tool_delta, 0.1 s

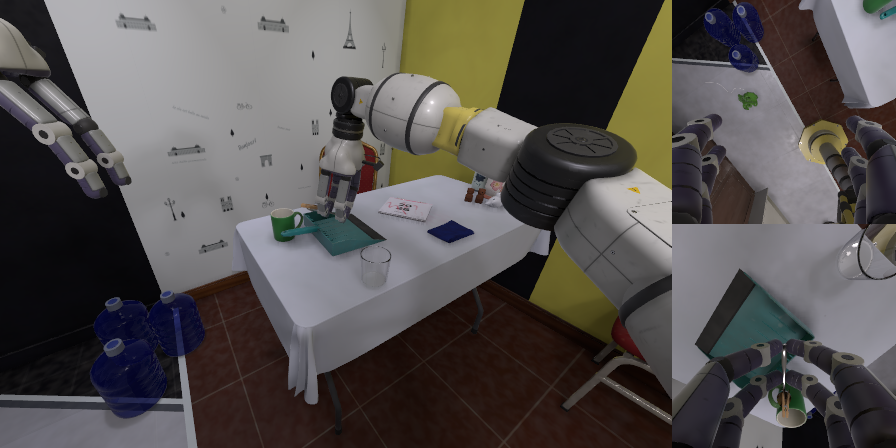R -1 359 764, -13 99 7, -36 2 -93, 3, tips 30 -14 234, 29 15 234, -29 13 234, -29 -13 234. L -495 138 417, 0 100 0, 100 0 3, 202, tips 29 117 235, 29 -117 235, -29 -117 235, -29 117 235. Camera 484, 0 47 88, 100 0 0

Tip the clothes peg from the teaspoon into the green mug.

R475514504500500511497t500512495i500480491m500485494r500515494 L500500500500500500500
